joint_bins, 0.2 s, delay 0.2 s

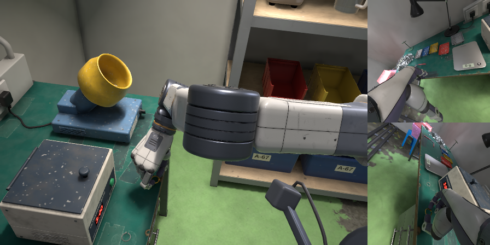R joints 103 7 118 103 106 89 34, 426 -485 40, 0 0 -100, 82 57 0, 7, tips 18 31 106, 18 62 108, 7 45 65, -10 41 58, -22 41 52. L joints 105 13 -84 105 69 -96 90, 499 -53 260, 0 0 -100, -100 0 0, 96, tips 15 12 123, 21 -106 124, 4 -106 125, -13 -107 122, -28 -104 102. Torso joints 513. Base. Camera 583 -16 672, -33 -68 -66, -92 38 6

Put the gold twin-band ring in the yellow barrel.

135 133 120 134 130 125 142 7 128 128 128 128 128 128 128 128 128 128 128 128 128 128 128 128 128 128 128 128 128 128 255 128 128 128 128 128 128 128 128 128 128 128 128 128 128 128 128 128 128 128
